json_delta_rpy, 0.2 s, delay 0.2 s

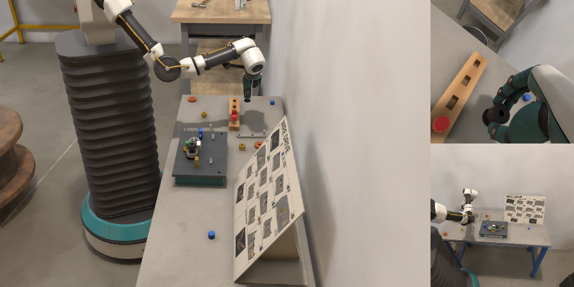R 495 -345 920, 1 -1 -100, 40 92 0, 21, tips 15 30 124, 24 66 125, 7 66 125, -10 42 56, -22 42 51. Base. Camera -144 -1682 1696, 29 77 -57, 94 -35 0

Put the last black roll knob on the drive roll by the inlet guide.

{"arm": {"position": {"x": -4.8, "y": 1.4, "z": 7.0}, "rotation": {"roll": -0.1, "pitch": -0.3, "yaw": 6.2}, "grip": 0.07}}
